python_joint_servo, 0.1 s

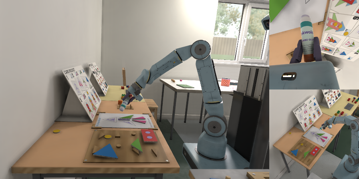R joints 30 12 7 116 48 27 -5, 558 -146 89, 67 8 -74, 69 30 66, 28. Torso joints 253. Base. Camera 571 870 349, -7 -98 -19, -100 6 6
arm.servo_j([0.521, 0.215, 0.123, 2.019, 0.837, 0.468, -0.094])
arm.gripper.move(0.028)
torso.move(0.253)
base.move(0.000, 0.000, 0.000)

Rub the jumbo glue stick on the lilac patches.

arm.servo_j([0.549, 0.234, 0.083, 2.029, 1.006, 0.478, 0.094])
arm.gripper.move(0.000)
